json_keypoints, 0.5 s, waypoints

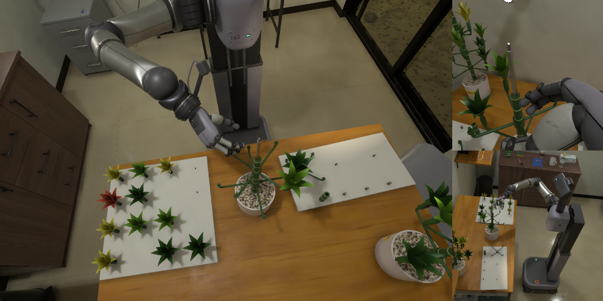R 548 -82 352, -4 76 -65, 100 0 -6, 42, tips 12 12 105, 20 66 106, 5 66 105, -8 34 55. Base. Camera 826 -106 807, -48 -1 -88, 13 99 -9
{"arm": {"points": [552.1, -173.2, 430.2, 516.8, -81.9, 354.2, 578.4, -81.8, 350.8], "thumb": [12.4, 12.1, 104.8], "index": [20.3, 66.5, 105.5], "middle": [5.2, 66.3, 105.3], "ring": [-8.3, 34.0, 55.4]}, "base": [0.0, 0.0, 0.000]}

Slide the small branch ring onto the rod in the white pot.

{"arm": {"points": [475.5, -84.2, 372.8, 441.9, 2.6, 290.9, 503.7, 2.5, 288.8], "thumb": [12.5, 11.9, 104.8], "middle": [5.1, 66.3, 105.3], "ring": [-8.3, 34.0, 55.5]}}
